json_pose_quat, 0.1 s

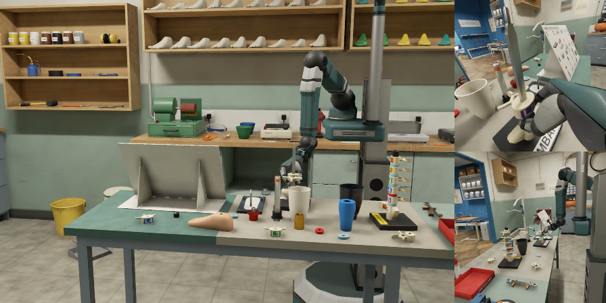R 290 467 99, -22 68 -70, 96 26 -5, 9, tips 15 29 123, 15 62 125, 7 44 68. Base. Camera 277 2202 546, 16 -97 -18, -99 -16 0
{"arm": {"position": [0.290, 0.467, 0.099], "rotation": [0.320, -0.570, -0.725, -0.215], "gripper": 0.009, "thumb": [0.015, 0.029, 0.123], "index": [0.015, 0.062, 0.125], "middle": [0.007, 0.044, 0.068]}, "base": [0.000, 0.000, 0.000]}

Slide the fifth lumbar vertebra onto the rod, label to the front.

{"arm": {"gripper": 0.007, "thumb": [0.015, 0.030, 0.123], "index": [0.015, 0.060, 0.124], "middle": [0.006, 0.044, 0.067]}}
